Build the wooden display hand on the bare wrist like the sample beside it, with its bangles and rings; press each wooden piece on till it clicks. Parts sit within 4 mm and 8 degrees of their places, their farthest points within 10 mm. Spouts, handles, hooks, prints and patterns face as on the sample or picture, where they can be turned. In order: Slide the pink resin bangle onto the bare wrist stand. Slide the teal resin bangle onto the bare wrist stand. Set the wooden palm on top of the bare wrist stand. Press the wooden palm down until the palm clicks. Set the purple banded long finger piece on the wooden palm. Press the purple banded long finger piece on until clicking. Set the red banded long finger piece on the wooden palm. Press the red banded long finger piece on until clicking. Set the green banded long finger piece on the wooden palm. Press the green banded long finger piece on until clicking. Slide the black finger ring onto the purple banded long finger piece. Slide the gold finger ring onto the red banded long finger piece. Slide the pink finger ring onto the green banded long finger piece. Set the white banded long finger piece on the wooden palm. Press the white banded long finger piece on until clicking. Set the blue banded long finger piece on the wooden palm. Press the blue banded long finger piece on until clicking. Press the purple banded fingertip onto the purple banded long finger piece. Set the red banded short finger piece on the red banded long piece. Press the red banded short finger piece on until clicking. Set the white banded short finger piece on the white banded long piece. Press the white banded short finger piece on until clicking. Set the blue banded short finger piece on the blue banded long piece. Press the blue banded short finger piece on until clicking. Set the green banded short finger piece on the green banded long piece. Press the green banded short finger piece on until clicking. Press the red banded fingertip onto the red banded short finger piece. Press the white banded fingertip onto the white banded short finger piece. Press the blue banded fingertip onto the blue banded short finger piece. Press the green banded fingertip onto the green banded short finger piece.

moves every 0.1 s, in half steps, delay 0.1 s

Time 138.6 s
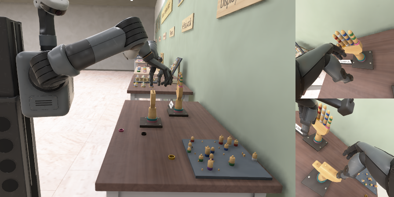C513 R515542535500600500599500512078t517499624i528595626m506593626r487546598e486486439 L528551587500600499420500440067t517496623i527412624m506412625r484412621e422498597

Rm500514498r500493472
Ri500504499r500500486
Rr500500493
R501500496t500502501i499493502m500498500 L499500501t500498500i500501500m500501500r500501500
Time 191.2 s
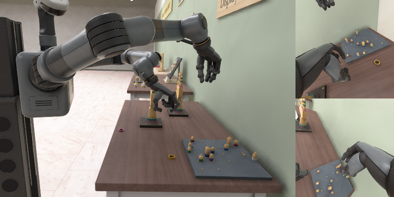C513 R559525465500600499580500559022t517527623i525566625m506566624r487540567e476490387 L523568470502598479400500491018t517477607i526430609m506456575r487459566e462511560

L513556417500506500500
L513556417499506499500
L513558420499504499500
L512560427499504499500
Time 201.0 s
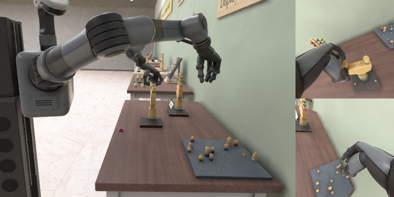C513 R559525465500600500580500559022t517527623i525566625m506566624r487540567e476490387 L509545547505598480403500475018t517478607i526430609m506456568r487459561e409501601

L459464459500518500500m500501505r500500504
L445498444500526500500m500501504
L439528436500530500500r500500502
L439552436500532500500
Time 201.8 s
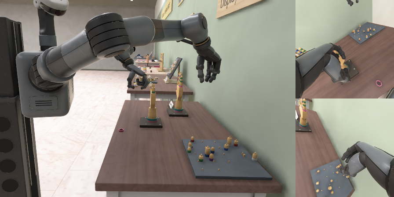C513 R558525465500600500580500559022t517527623i525566625m506566624r487540567e476491387 L487555524497598480401500517018t517478607i526430609m506456575r487460567e403503603

L457584455500536500500
L458588457500534500500e526530502
L461590459500532500500
L466586463500528500500
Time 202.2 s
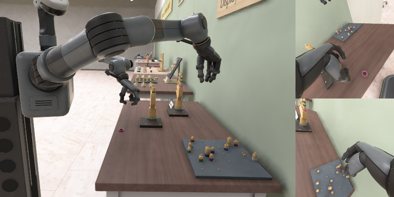C513 R559525465500600500580500559022t517527623i525566625m506566624r487540567e476490387 L477574514492598481410500543018t517478607i526430609m506456575r487460567e409511603

L467582467499524501500
L476566476499518499500
L485546484499512499500
L491524492500506500500
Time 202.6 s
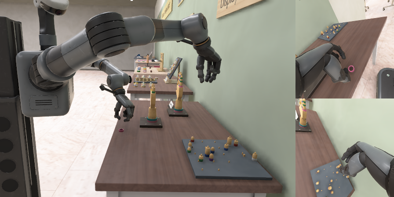C513 R559525465500600499580500559022t517527623i525566625m506566624r487540567e476490387 L471591507489598483418501557018t517478607i526430609m506456575r487460567e413519603

hold
hold
L500498500500500500500
L500500500
L501508501
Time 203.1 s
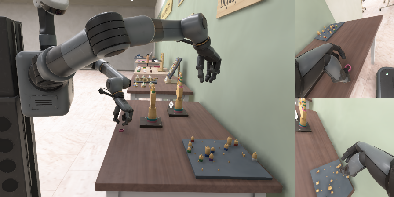C513 R558525465500600500580500559022t517527623i525566625m506566624r487540567e476490387 L470592507488598483419501559018t517478607i526430609m506456575r487460567e414520603

L502518504501502501500
L502524504
L501524501
L500526500
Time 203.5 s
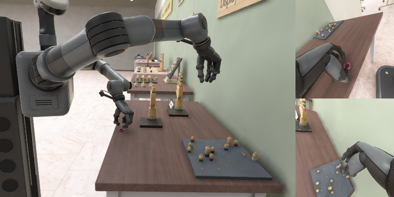C513 R559525465500600500580500559022t517527623i525566625m506566624r487540567e476490387 L470597507488598484420500559018t517478607i526430609m506456575r487460567e415522602

L499526499t500497500i500503500
L500518500t500495500i499505500
L500512500
Li499505500
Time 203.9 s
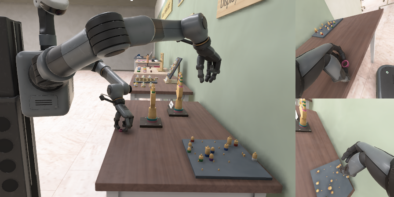C513 R559525465500600500580500559022t517527623i525566625m506566624r487540567e476490387 L470602507488598484420500559012t517474607i526434609m506456575r487460567e415525602

L500504500t500498500i499505500
Lt500501500i500501499
Li500502499r500500499
Lt501498499i500503498m500500497r500500497
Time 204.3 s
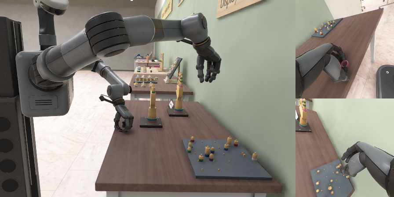C513 R558525465500600500580500559022t517527623i525566625m506566624r487540567e476490387 L470602507488598484420500559011t517474607i525436609m506456575r487460567e416525602

Lt501495499i500505498
L500500500m500500497r500500497
L500498500t500494499i499507498m500500497r500500497
L500492500m500500497r500500497
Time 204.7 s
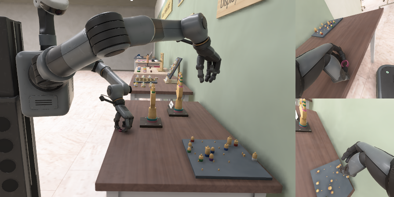C513 R558525465500600500580500559022t517527623i525566625m506566624r487540567e476490387 L470602507488598484419500559009t517473607i525437609m506456571r487460563e416525602

L500484500m500500497r500500497
L501468501500496500500t501494498m500500497r500500497
L507450504500490500500
L516432509500482500500m500500497r500499497
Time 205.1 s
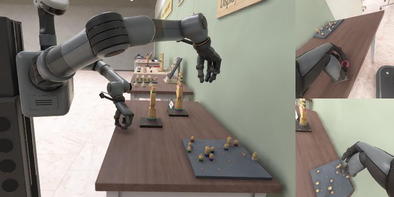C513 R559525465500600500580500559022t517527623i525566625m506566624r487540567e476490387 L471595508488598483417500556009t516472607i525437610m506456567r487460559e414521602

L522418515500476500500
L529412519500472500500i500507496m500500497e486448501
L533410520500468500500m500499498r500499499
L536412520500466500500
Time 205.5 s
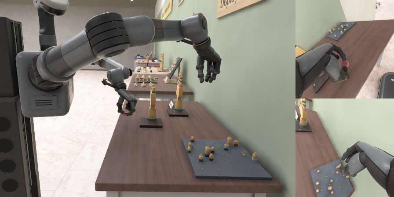C513 R558525465500600500580500559022t517527623i525566625m506566624r487540567e476490387 L478576512492598481407500537009t516472607i525437609m506456564r487459557e411511603

L538416521500466500500
L541420524500466500500
L542424525500464500500
L548426528501464501500
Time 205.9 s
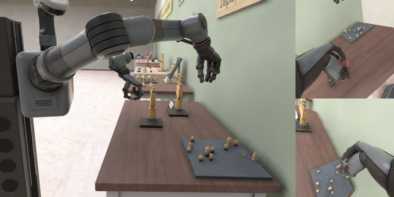C513 R558525465500600500580500559022t517527623i525566625m506566624r487540567e476490387 L487558517498598479401500511009t516472607i525437609m506455564r487458557e411505602

L552428529501466501500
L559432533500466500500
L565440535500468500500
L567460537501472499500
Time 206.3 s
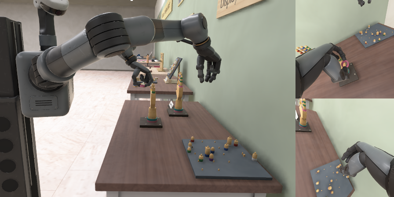C513 R558525465500600500580500559022t517527623i525566625m506566624r487540567e476490387 L500543524502598479401499486009t516472607i525437609m506455564r487458557e417501599

L561484534501478499500e528492487
L541508524500484500500
L522524512501490499500
L509520505
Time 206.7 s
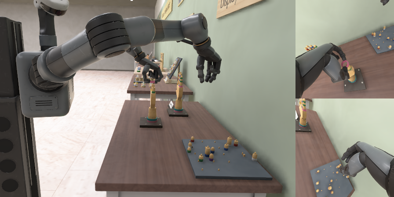C513 R559525465500600500580500559022t517527623i525566625m506566624r487540567e476491387 L509543530505598480404499473009t516472607i525437609m506455564r487458557e422501598

hold
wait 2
L499502499
L500504497
L500506497
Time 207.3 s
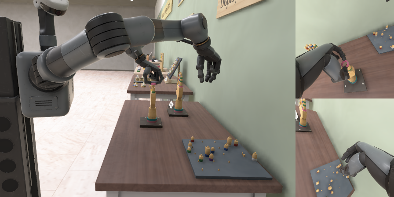C513 R559525465500600500580500559022t517527623i525566625m506566624r487540567e476490387 L510544530506598480404500473009t516472607i525437609m506455564r487458557e422502598

L500508500
L500510500
L500510500
L500510500
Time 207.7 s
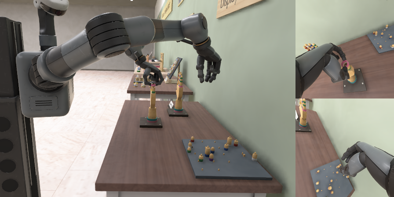C513 R558525465500600500580500559022t517527623i525566625m506566624r487540567e476490387 L510546529506598480404500473009t516472607i525437609m506455564r487458557e422502598

L500510500
L500510500
L500512500
L500512500
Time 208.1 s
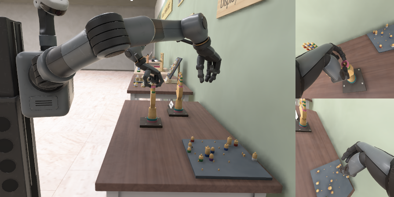C513 R559525465500600500580500559022t517527623i525566625m506566624r487540567e476490387 L510548529506598480404500473009t516472607i525437609m506455564r487458557e422503598

L499510499
L499510499
L499510499
L500510500
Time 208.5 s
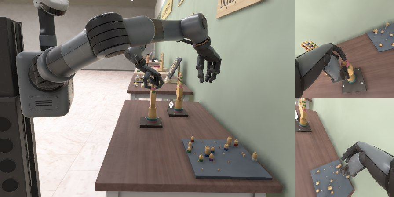C513 R559525465500600500580500559022t517527623i525566625m506566624r487540567e476490387 L510551529506598481404500473009t516472607i525437609m506455564r487458557e422504598

L500510500
L499510499
L499510499
L500510500
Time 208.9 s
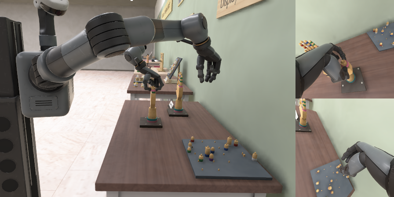C513 R559525465500600500580500559022t517527623i525566625m506566624r487540567e476490387 L510553529506598480404500472009t516472607i525437609m506455564r487458557e423504598

L500512500
L499508499
hold
hold
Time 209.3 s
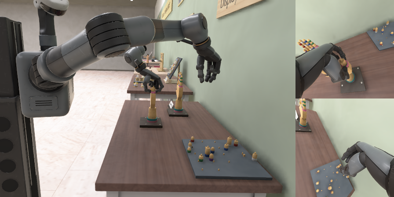C513 R559525465500600500580500559022t517527623i525566625m506566624r487540567e476490387 L510555529506598480404500473009t516472607i525437609m506455564r487458557e423505598

L497502500t502496499i499506498r500499500
Lt501499499i500502499
Lt500501500i500499500r500501500
L500500500t500502500r500501500
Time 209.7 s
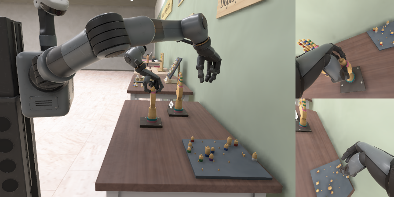C513 R559525465500600500580500559022t517527623i525566625m506566624r487540567e476490387 L510555529506598480404500473010t517472607i525436609m506455564r486457557e423505598

L500498500t499503501i500499500
L500494500t500503501i500498500
L500478500t500503500i500497500
L499458499t500501499m500500501
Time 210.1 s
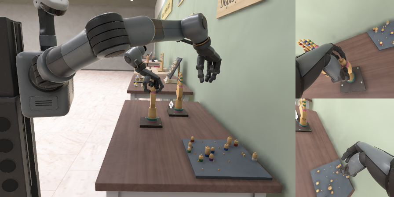C513 R559525465500600500580500559022t517527623i525566625m506566624r487540567e476491387 L510554529505598480404500473014t516475608i526434609m506455564r487458557e423505598

L493436499506500503500m500501505r500501505
L486418498513500504500t501499500m500502507
L477410495520500505500m500501508r500501505
L470414494524500506500m500500506r500500506
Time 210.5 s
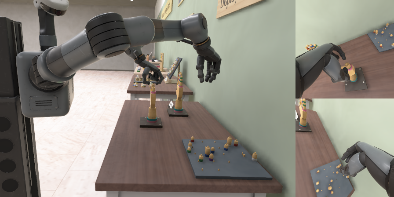C513 R559525465500600499580500559022t517527623i525566625m506566624r487540567e476490387 L507539529504599487404500473014t517475607i526432610m506457569r487459561e424498596

L471432493519500506500
L477452495513500504500m500500502r500500504
L487474499
Lm500500501
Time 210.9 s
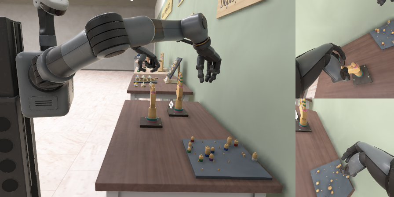C513 R558525465500600500580500559022t517527623i525566625m506566624r487540567e476490387 L502526528501600499404501473014t517475607i526432610m506456574r487460566e425493593

L500500500501500501500
hold
hold
B500500499
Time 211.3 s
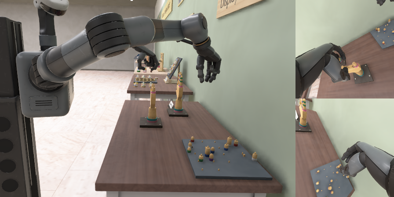C513 R559525465500600500580500559022t517527623i525566625m506566624r487540567e476490387 L502525528500600500404500472014t517475607i526432610m506456575r487460567e426493593

B502500491
B506500475
R501502496 L503500497 B510500456
L505502494 B512499442
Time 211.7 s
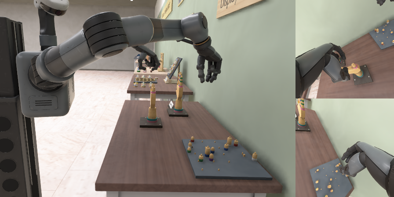C513 R559525458500600499583500556022t517527623i525566625m506566624r487540567e472490382 L505525524500600500403500477014t517475607i526432610m506456575r487460567e436493591

B514499435
B515499434
R497498500 B514499438
R499498501 B512499446
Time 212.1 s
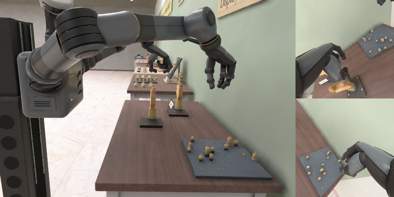C513 R559525425500600500592500538022t517527623i525566625m506566624r487540567e458491367 L519526500500600500400500496014t517475607i526432610m506456575r487460567e464493579

B510499459
R499498501 B506500475
R500498506 B502500494
R500498508500500500500 L497498506 B500500512
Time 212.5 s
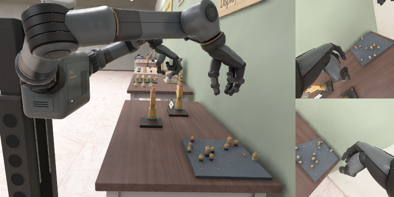C513 R556526406500600500596500528022t517527623i525566625m506566624r487540567e451491362 L525526485500600500400500508014t517475607i526432610m506456575r487460567e476493573

B500500529
R500500506 L500500506 B500500545
B500500557
R502500504 B500500565
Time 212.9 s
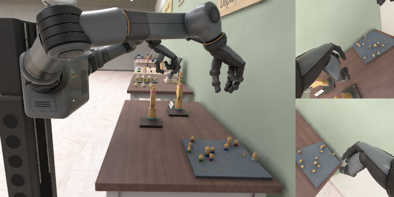C513 R562525423500600500593500537022t517527623i525566625m506566624r487540567e465491370 L523526498500600500400500498014t517475607i526432610m506456575r487460567e463493582

L497500503 B500500568
R499498501 B500500567
B500500561
L500498500500498500500 B500500552
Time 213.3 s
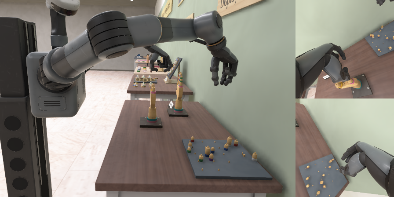C513 R569525458500600500583500555022t517527623i525566625m506566624r487540567e485491386 L515526524500600500403500477014t517475607i526432610m506456575r487460567e440493593

B500500539
R498500496 L501500496500500500500 B500500523
R500500494
R501500493
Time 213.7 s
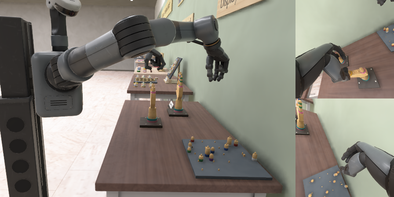C513 R570525476500600499577500564022t517527623i525566625m506566624r487540567e492491393 L510526536500600499406500467014t517475607i526432610m506456575r487460567e430493596

L501498496
hold
L499500501
hold
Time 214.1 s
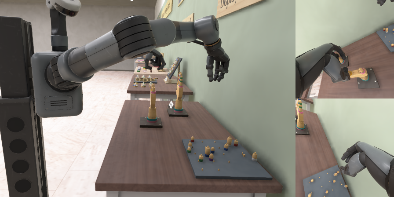C513 R570525475500600500577500563022t517527623i525566625m506566624r487540567e491491392 L510525535500600500406500467014t517475607i526432610m506456575r487460567e431493596

hold
hold
R503508497500506500500 L510492512
R506518497500514500500 L522484526
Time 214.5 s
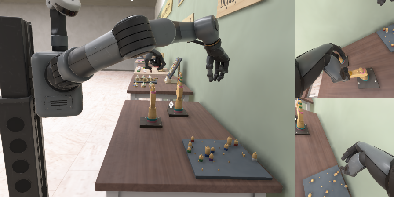C513 R570525475500600500578500563022t517527623i525566625m506566624r487540567e491491392 L510525535500600500405500467014t517475607i526432610m506456575r487460567e431493596

R510530495500522500500 L536476541
R513536495500530500500 L549470553
R514540494500536500500 L558464564
R514540494500536500500 L561462567
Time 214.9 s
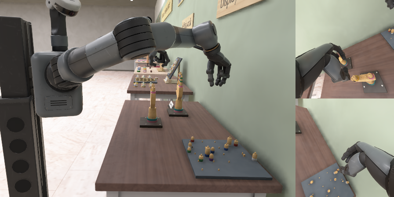C513 R572532474500600500588500547022t517527623i525566625m506566624r487540567e492492392 L519520545500600500406500467014t517475607i526432610m506456575r487460567e432493596

R514536494500536500500 L561460570
R512536492499538501500 L561460570
R511536494499538501500 L559462565
R511534494500538500500e511502518 L554466560
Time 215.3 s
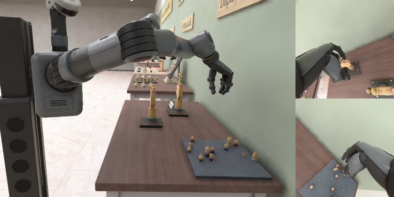C513 R575540472499600500598501520022t517527623i525566625m506566624r487540567e495494395 L533511561499600499406499467014t517475607i526432610m506456575r487460567e437493593

R512532492499538499500e512500522 L543472548
R511532494499536499500 L530480533
R510532493500536500500 L515490516
R510532493500538500500
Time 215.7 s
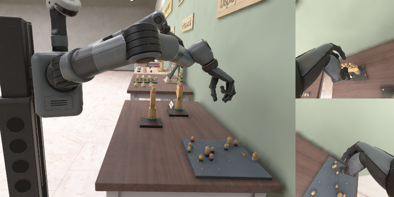C513 R578548471500600500600500491022t517527623i525566625m506566624r487540567e498495400 L541506570500600499406499467014t517475607i526432610m506456575r487460567e441492590

R510532495500538500500
R511532497500538500500
R511532497499536501500 L499500501
R510532495499536501500
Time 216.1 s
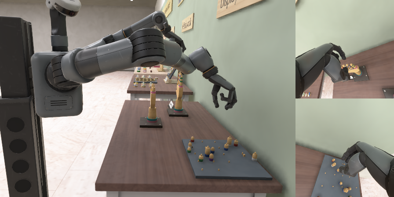C513 R580555470500600500593500463022t517527623i525566625m506566624r487540567e501498407 L541506570500600500406500467014t517475607i526432610m506456575r487460567e441492590

R511532494499538499500e514510538
R511532494499538499500e513510539
R511530494500536500500
R511532494500536500500
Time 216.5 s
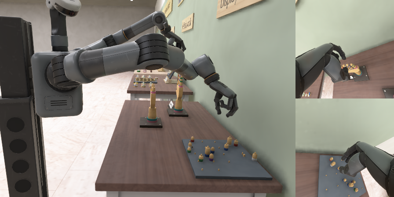C513 R583562469500600500579500438022t517527623i525566625m506566624r487540567e504501415 L541506571500600500406500467014t517475607i526432610m506456575r487460567e441492590

R511534494500538500500
R511536494500538500500
R514536494499536499500
R514538494499536499500
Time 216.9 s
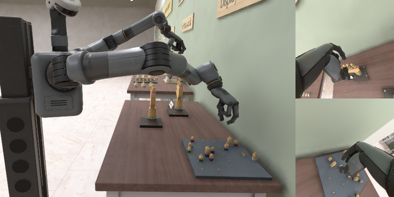C513 R586570467500600500558500418022t517527623i525566625m506566624r487540567e507508424 L541506571500600500406500467014t517475607i526432610m506456575r487460567e441492590

R514538494500536500500
R514538494500532500500
R513532495500526500500
R510522495499518499500
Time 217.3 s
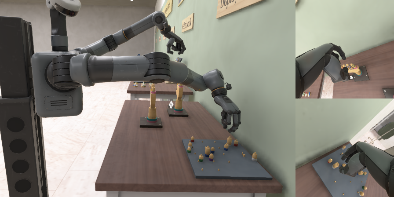C513 R589578466500600500535500406022t517527623i525566625m506566624r487540567e508516436 L541506571500600500406500467014t517475607i526432610m506456575r487460567e441492590

R504510498499510499500
R500504500
hold
hold
